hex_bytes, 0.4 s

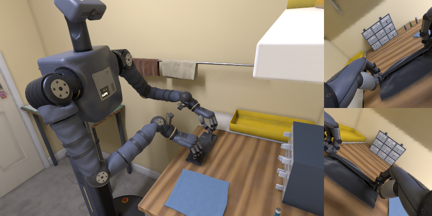R 108 588 710, 32 95 -1, 88 -30 -36, 0, tips 16 45 122, 22 58 126, 5 56 124, -13 52 122, -28 55 110. L 210 586 882, 19 95 -26, -79 31 54, 0, tips 16 -48 121, 22 -60 125, 5 -57 124, -12 -54 122, -27 -56 109. Base. Camera 768, -4 44 90, 100 8 0

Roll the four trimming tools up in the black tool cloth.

8067F97F87EB8027FCFFF80080080080080080080080080080080080080080080080480C803800800800FFF800800800800800800800800800800800800800800800800800800
